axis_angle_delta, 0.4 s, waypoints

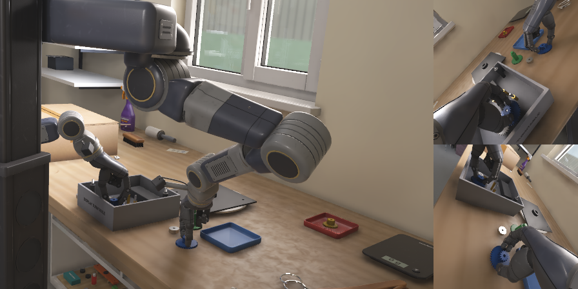R 289 -221 20, 0 0 -100, 88 47 0, 32, tips 15 23 125, 24 70 125, 6 71 126, -10 40 66, -21 39 59. L 344 27 51, 0 0 -100, -67 74 0, 15, tips 16 -34 124, 23 -67 125, 6 -60 125, -10 -43 56, -22 -42 51. Base. Camera -739 -602 523, 93 29 -23, 32 -94 9

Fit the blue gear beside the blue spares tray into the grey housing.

right position: 0.0 0.0 0.0; gripper: 2.6; thumb: 0.0 0.0 0.0; index: 0.0 -0.5 0.0; middle: 0.0 -0.6 0.0; ring: 0.0 0.0 0.0; little: 0.0 0.0 -0.1
left position: 0.0 0.0 -0.1; rotation: 0.98 0.19 0.05 0.5; gripper: 1.3; thumb: -0.1 0.0 0.0; index: 0.0 0.0 0.0; middle: 0.0 0.0 -0.1; ring: 0.0 0.0 0.0; little: 0.0 0.0 0.0
base: 0.0 0.0 0.0
